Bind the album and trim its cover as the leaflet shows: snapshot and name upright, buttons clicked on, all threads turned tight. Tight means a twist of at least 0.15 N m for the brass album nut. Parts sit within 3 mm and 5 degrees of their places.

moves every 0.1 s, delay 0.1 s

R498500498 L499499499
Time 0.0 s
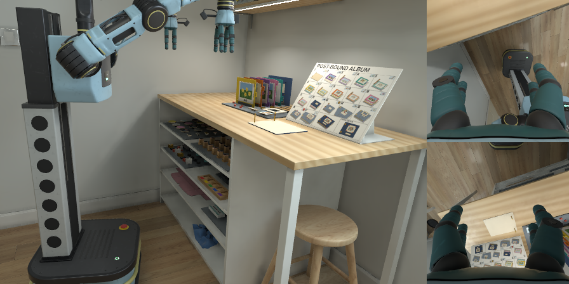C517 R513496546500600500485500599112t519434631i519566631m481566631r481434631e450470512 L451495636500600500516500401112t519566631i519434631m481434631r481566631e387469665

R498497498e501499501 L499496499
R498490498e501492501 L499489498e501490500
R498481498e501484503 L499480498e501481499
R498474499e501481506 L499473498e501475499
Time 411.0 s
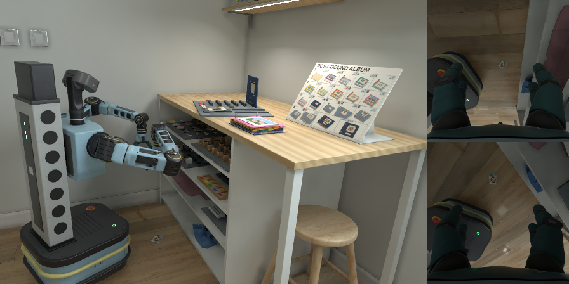C517 R435659638500600500596500470112t519434631i519566631m481566631r481434631e461623569 L401656689500600500592500539112t519566631i519434631m481434631r481566631e327587698

R500531499e500531500 L500531500e501532500
R500530499e500531500 L500530500e501532500
R500531500e500531500 L500531499e501532500
R500531500e500531500 L499531499e501532500
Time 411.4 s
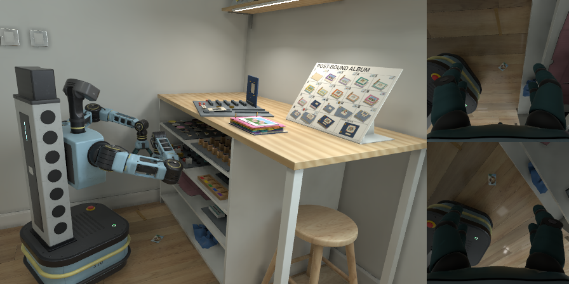C517 R436669638500600500596500470112t519434631i519566631m481566631r481434631e461633568 L401667689500600500592500539112t519566631i519434631m481434631r481566631e327597698

R500531500e500531500 L499531499e501532500
R499530500e500531500 L499530500e500531500
R499530499e500531501 L500529500e501531500
R499530499e499531500 L500530500e501531500
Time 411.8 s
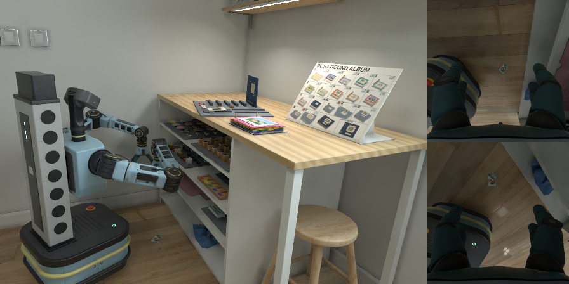C517 R436678638500600500596500470112t519434631i519566631m481566631r481434631e461641568 L401675689500600500592500539112t519566631i519434631m481434631r481566631e327604698

R500528500e500529500 L500528500e501529500
R500528500e500529500 L500528500e501529500
R500527500e500529501 L500527500e500529500
R500529500e500530500 L499529500e500530500
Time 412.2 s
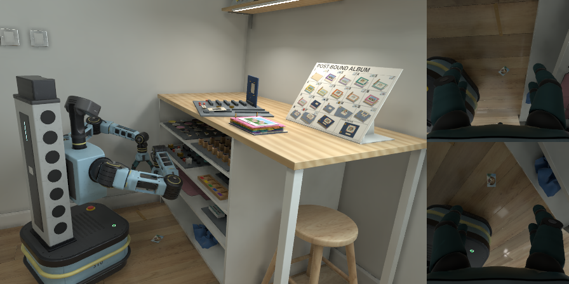C517 R436687638500600500596500470112t519434631i519566631m481566631r481434631e461650568 L401685689500600500592500539112t519566631i519434631m481434631r481566631e327614698

R500529500e500530500 L499529499e500530500
R500528500e500529501 L499527499e500530500
R499524499e500528501 L500524500e500528500
R499518499e500523502 L500518500e500523499
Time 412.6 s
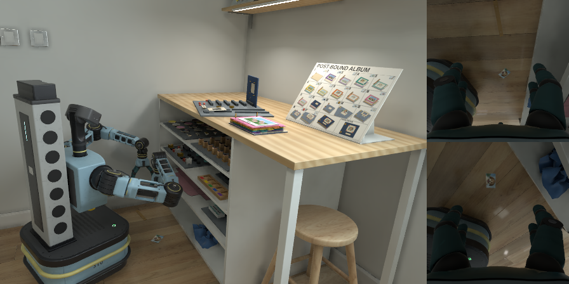C517 R436697638500600500596500470112t519434631i519566631m481565631r481434631e461662569 L401695689500600500592500539112t519566631i519434631m481434631r481566631e327625698

R499511500 L500512500e499516500
Le501509500
R500502500
hold
